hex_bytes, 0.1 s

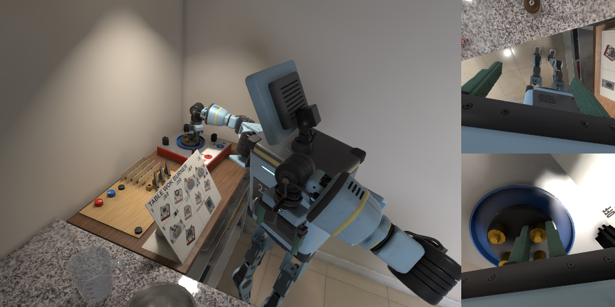R -135 839 1432, 0 100 1, 47 0 -88, 24. L 177 538 462, 0 100 0, -65 0 76, 110. Base. Camera 1825, 5 54 84, 99 -10 0

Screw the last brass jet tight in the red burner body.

8007FF7FA801802A3EDB4800800800800800800000800800800
